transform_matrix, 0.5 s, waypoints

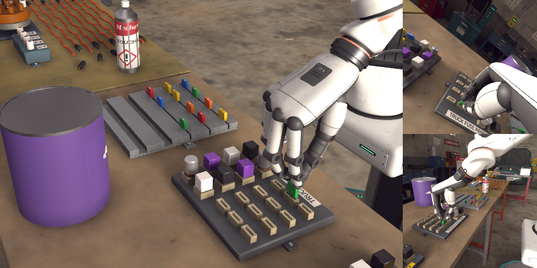R 527 245 60, 6 0 -100, 100 -1 6, 0, tips 22 57 176, 34 74 178, 8 74 178, -14 57 94, -31 56 84. Base. Camera 1001 734 532, -43 -74 -52, -87 50 2
matrix: 0.006 0.998 0.061 0.527 1.000 -0.006 -0.005 0.245 -0.004 0.061 -0.998 0.060; gripper: 0.000; thumb: 0.022 0.057 0.176; index: 0.034 0.074 0.178; middle: 0.008 0.074 0.178; ring: -0.014 0.057 0.094; little: -0.031 0.056 0.084
base: 0.000 0.000 0.000

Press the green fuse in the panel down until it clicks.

matrix: 0.006 0.998 0.060 0.528 1.000 -0.006 -0.005 0.244 -0.004 0.060 -0.998 0.034; thumb: 0.023 0.075 0.170; index: 0.031 0.065 0.175; middle: 0.008 0.066 0.174; ring: -0.014 0.057 0.090; little: -0.029 0.057 0.080
